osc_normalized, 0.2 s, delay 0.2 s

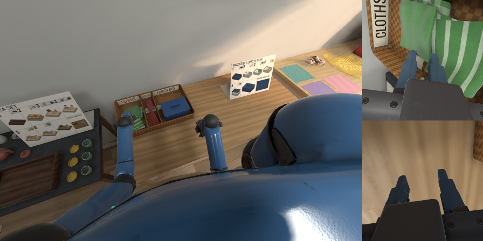R 381 -260 883, 26 0 -96, 96 0 26, 47. L 676 155 851, 69 1 -73, -73 -1 -69, 21. Base. Camera 94 -24 1597, 49 -18 -85, -35 -94 0

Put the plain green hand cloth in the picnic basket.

[0.000, 0.000, 0.000, 0.000, 0.000, 0.000, 0.00, -0.084, 0.023, 0.094, 0.000, 0.038, -0.001, 0.43, 0.000, 0.000, 0.000]
